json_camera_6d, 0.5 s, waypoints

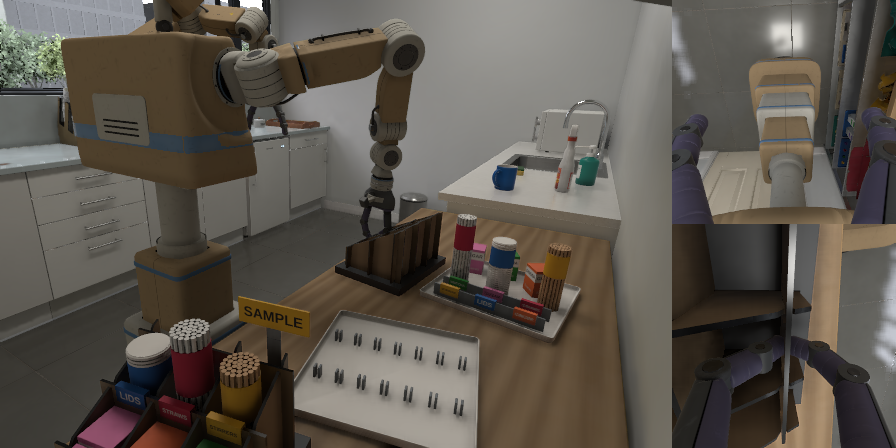R 105 40 1131, -10 92 38, -76 -31 57, 0, tips 0 -5 144, 0 8 145. L -219 -298 1276, -3 95 32, 85 19 -49, 126, tips 0 75 146, 0 -74 147. Base. Camera 1309, 3 -95 -32
{"right": {"position": [0.105, 0.040, 1.131], "rotation": [-0.640, 0.233, -0.733, -0.762, -0.312, 0.567], "gripper": 0.000, "thumb": [0.000, -0.005, 0.144], "index": [0.000, 0.008, 0.145]}, "left": {"position": [-0.219, -0.298, 1.276], "rotation": [0.524, -0.261, 0.811, 0.851, 0.190, -0.489], "gripper": 0.126, "thumb": [0.000, 0.075, 0.146], "index": [0.000, -0.074, 0.147]}, "base": [0.000, 0.000, 0.000]}

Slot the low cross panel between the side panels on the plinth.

{"right": {"position": [0.105, 0.040, 1.130], "rotation": [-0.640, 0.224, -0.735, -0.762, -0.308, 0.569], "gripper": 0.001, "thumb": [0.000, 0.021, 0.127], "index": [0.000, -0.032, 0.117]}, "left": {"position": [-0.216, -0.298, 1.276], "rotation": [0.524, -0.260, 0.811, 0.851, 0.191, -0.489], "gripper": 0.126, "thumb": [0.000, 0.075, 0.146], "index": [0.000, -0.074, 0.147]}, "base": [0.000, 0.000, 0.000]}
